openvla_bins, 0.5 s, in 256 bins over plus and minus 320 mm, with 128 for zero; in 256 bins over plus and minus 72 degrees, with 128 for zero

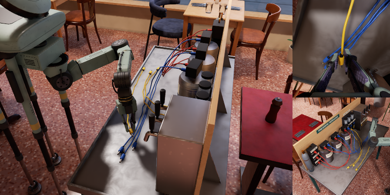R -77 142 1196, 10 89 45, 94 -23 24, 16. Base. Camera 922, 0 -79 -62

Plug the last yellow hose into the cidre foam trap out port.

170 125 121 125 83 97 0 128 128 128
